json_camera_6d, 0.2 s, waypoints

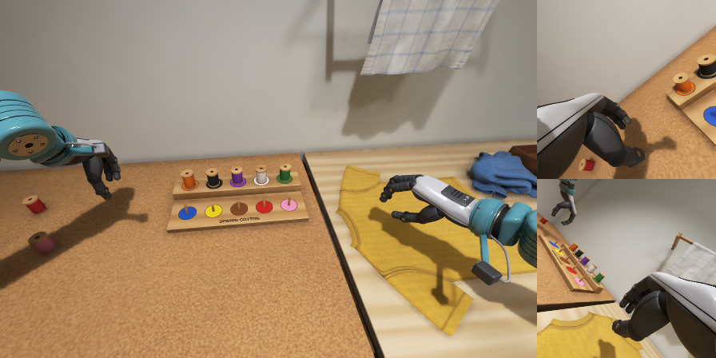R 260 56 496, -33 31 89, -46 -88 13, 24, tips 15 27 124, 21 66 125, 4 66 125. L -347 11 518, 0 76 65, 25 63 -74, 48, tips 15 -15 125, 21 -78 126, 4 -78 125. Base. Head 0 40. Camera 1259, 0 -76 -64
{"right": {"position": [0.260, 0.056, 0.496], "rotation": [-0.827, 0.365, -0.427, -0.457, -0.879, 0.134], "gripper": 0.024, "thumb": [0.015, 0.027, 0.124], "index": [0.021, 0.066, 0.125], "middle": [0.004, 0.066, 0.125]}, "left": {"position": [-0.347, 0.011, 0.518], "rotation": [0.969, -0.163, 0.188, 0.248, 0.627, -0.738], "gripper": 0.048, "thumb": [0.015, -0.015, 0.125], "index": [0.021, -0.078, 0.126], "middle": [0.004, -0.078, 0.125]}, "base": [0.000, 0.000, 0.000], "head": [0.000, 0.700]}

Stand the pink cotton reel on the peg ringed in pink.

{"right": {"position": [0.260, 0.056, 0.496], "rotation": [-0.828, 0.365, -0.426, -0.457, -0.879, 0.134], "gripper": 0.024, "thumb": [0.015, 0.027, 0.124], "index": [0.021, 0.067, 0.125], "middle": [0.004, 0.066, 0.125]}, "left": {"position": [-0.388, 0.032, 0.503], "rotation": [0.952, -0.200, 0.232, 0.307, 0.617, -0.725], "gripper": 0.048, "thumb": [0.015, -0.015, 0.125], "index": [0.021, -0.078, 0.126], "middle": [0.004, -0.078, 0.125]}, "base": [0.000, 0.000, 0.000], "head": [0.001, 0.700]}
